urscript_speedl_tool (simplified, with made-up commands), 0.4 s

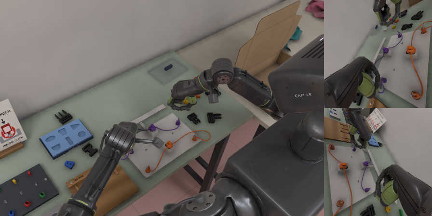R 123 819 741, -4 100 1, -99 -4 15, 0, tips 17 40 106, 20 52 108, 7 44 68, -10 42 60, -22 41 54. L -40 864 610, 0 100 6, -4 6 -100, 0, tips 17 -41 106, 20 -50 107, 6 -45 63, -10 -43 56, -22 -42 51. Base. Camera 901, 6 74 67, 100 -8 0

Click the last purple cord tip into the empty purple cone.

right: speedl(in_tool([0.000, 0.000, 0.000, 0.00, 0.00, 0.00]), a=5)
right: rq_move(255)
right: set_thumb([0.000, 0.000, 0.000])
right: set_index([0.000, 0.000, 0.000])
right: set_middle([0.000, 0.000, 0.000])
right: set_ring([0.000, 0.000, 0.000])
right: set_little([0.000, 0.000, 0.000])
left: speedl(in_tool([0.001, 0.001, -0.028, 0.00, 0.00, 0.00]), a=5)
left: rq_move(255)
left: set_thumb([0.001, 0.002, 0.003])
left: set_index([-0.001, -0.005, 0.005])
left: set_middle([0.000, 0.000, 0.000])
left: set_ring([0.000, 0.000, 0.000])
left: set_little([0.000, 0.000, 0.000])
set_base([0.000, 0.000, 0.000])
